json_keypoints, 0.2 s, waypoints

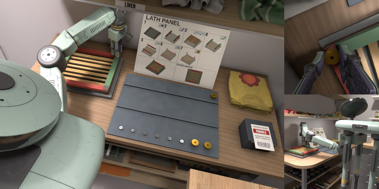R 833 20 882, 1 0 -100, -95 30 0, 27. Base. Camera -45 -306 1682, 62 12 -77, 28 -96 8
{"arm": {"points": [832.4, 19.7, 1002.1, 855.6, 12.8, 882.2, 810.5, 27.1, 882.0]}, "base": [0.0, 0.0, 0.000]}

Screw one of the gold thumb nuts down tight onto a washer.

{"arm": {"points": [832.1, 18.5, 1002.6, 845.2, 5.1, 882.6, 818.4, 32.5, 882.7]}, "base": [0.3, -0.2, 0.000]}
